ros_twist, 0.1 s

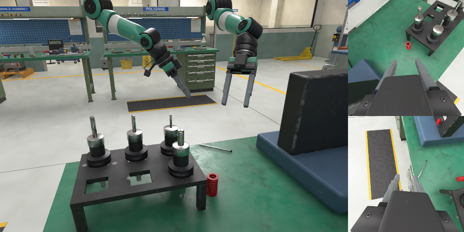R 124 43 183, 17 54 -83, 97 -26 3, 36. L 365 112 218, 48 -39 -79, -68 -73 -5, 52. Base. Camera 921 -210 426, -90 22 -37, 25 97 -2

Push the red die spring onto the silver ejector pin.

right_twist: {linear: {x: -0.002, y: -0.001, z: -0.005}, angular: {x: 0.00, y: 0.00, z: 0.00}}
right_gripper: {position: 0.036}
left_twist: {linear: {x: 0.000, y: 0.000, z: 0.000}, angular: {x: 0.00, y: 0.00, z: 0.00}}
left_gripper: {position: 0.052}
cmd_vel: {linear: {x: 0.000, y: 0.000}, angular: {z: 0.00}}
